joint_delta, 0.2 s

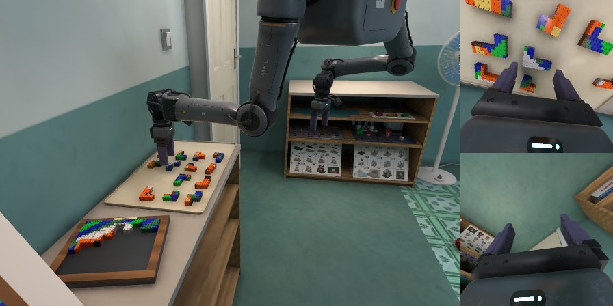R joints -18 43 0 107 -82 -50 96, 267 -379 29, 0 0 -100, 0 100 0, 94. L joints 6 0 19 90 -18 -96 40, 451 354 48, 0 0 -100, -67 75 0, 73. Torso joints 502. Base. Camera -403 839 481, 67 -62 -40, -69 -72 -2

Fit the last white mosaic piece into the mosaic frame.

L499503496488500512499500 B500500500
